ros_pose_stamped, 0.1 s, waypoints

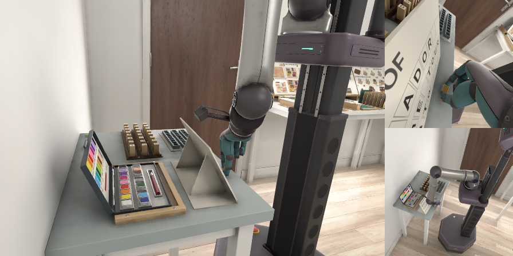R 363 45 15, 0 0 -100, -48 -88 0, 8, tips 15 30 124, 16 61 126, 7 43 74, -10 41 65, -21 39 59. Base. Camera 774 505 300, -52 -81 -28, -85 53 5
pose: {position: {x: 0.3633, y: 0.0447, z: 0.0153}, orientation: {x: 0.968, y: -0.249, z: 0.000, w: 0.002}}
gripper: {position: 0.0075}
thumb: {thumb_x: 0.0151, thumb_y: 0.0296, thumb_z: 0.1242}
index: {index_x: 0.0159, index_y: 0.0610, index_z: 0.1255}
middle: {middle_x: 0.0065, middle_y: 0.0433, middle_z: 0.0736}
ring: {ring_x: -0.0096, ring_y: 0.0407, ring_z: 0.0654}
little: {little_x: -0.0212, little_y: 0.0391, little_z: 0.0591}
base: {forward: 0.0000, left: 0.0000, turn_left: 0.000}

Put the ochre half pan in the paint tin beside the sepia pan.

pose: {position: {x: 0.3632, y: 0.0448, z: 0.0179}, orientation: {x: 0.969, y: -0.248, z: 0.000, w: 0.001}}
gripper: {position: 0.0042}
thumb: {thumb_x: 0.0156, thumb_y: 0.0316, thumb_z: 0.1235}
index: {index_x: 0.0153, index_y: 0.0602, index_z: 0.1252}
middle: {middle_x: 0.0065, middle_y: 0.0432, middle_z: 0.0725}
ring: {ring_x: -0.0096, ring_y: 0.0407, ring_z: 0.0643}
little: {little_x: -0.0211, little_y: 0.0391, little_z: 0.0580}
base: {forward: 0.0001, left: -0.0002, turn_left: 0.000}
